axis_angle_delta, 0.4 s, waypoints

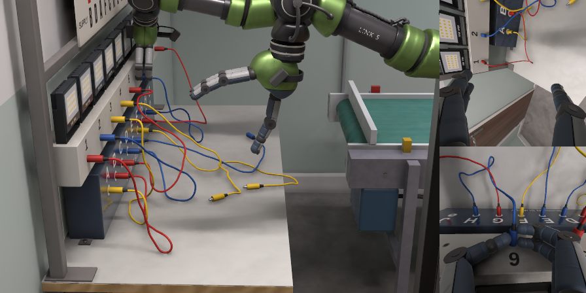R 622 -227 196, 7 6 -100, -13 99 5, 8, tips 0 -11 127, 12 14 131, -12 13 131. L 390 252 260, 71 7 -70, -70 -7 -71, 126, tips 0 75 145, 12 -74 147, -12 -74 147. Base. Camera 336 1355 645, 6 -93 -37, -100 -6 -2

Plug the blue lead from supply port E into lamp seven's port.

right position: -1.1 -0.1 1.5; rotation: -0.03 0.04 -1.00 0.5; gripper: 2.2; thumb: 0.0 -0.8 0.2; index: 0.0 0.6 -0.1; middle: 0.0 0.7 -0.1
left position: -0.1 0.0 0.0; index: 0.0 0.0 0.0; middle: 0.0 0.0 0.0
base: 0.0 0.0 0.0
